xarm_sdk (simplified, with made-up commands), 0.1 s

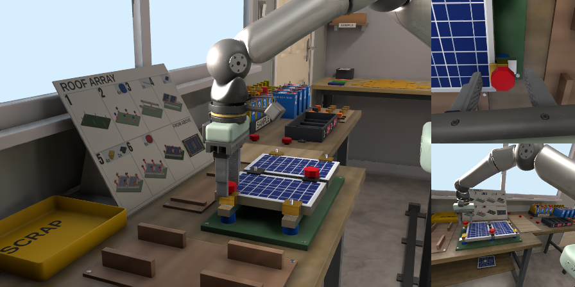R 557 -434 906, 0 0 -100, 100 7 0, 56. Base. Camera 1302 -129 1197, -88 -39 -26, -40 92 -1
arm.set_servo_cartesian([556.5, -433.9, 905.7, 179.9, 0.2, 93.8])
arm.set_gripper_position(429)
base.move(0.0, 0.0, 0.0)

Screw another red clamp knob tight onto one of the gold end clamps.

arm.set_servo_cartesian([556.1, -434.2, 905.7, 180.0, 0.0, 123.3])
base.move(0.2, 0.0, 0.0)
